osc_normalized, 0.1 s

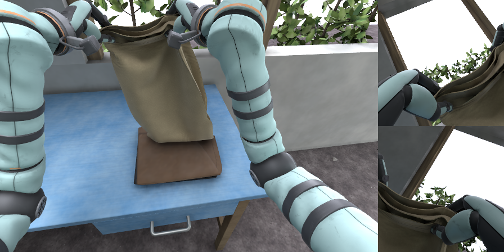R 608 -36 1230, 61 44 -66, 73 2 69, 0, tips 16 36 103, 19 49 106, 7 45 104. L 605 93 1227, 63 -41 -66, -73 -2 -69, 1, tips 14 -31 104, 18 -45 105, 5 -44 105. Base. Head -9 34. Camera 159 -13 1355, 72 -12 -68, -15 -99 2

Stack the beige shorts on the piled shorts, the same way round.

[-0.038, -0.002, -0.023, 0.000, 0.003, -0.010, 1.00, 0.000, 0.000, 0.000, 0.000, 0.000, 0.000, 0.000, 0.000, 0.000, -0.035, -0.001, -0.018, 0.002, 0.006, -0.003, 1.00, 0.000, 0.000, 0.000, 0.000, 0.000, 0.000, 0.000, 0.000, 0.000, 0.000, 0.000, 0.000, 0.000, 0.000]
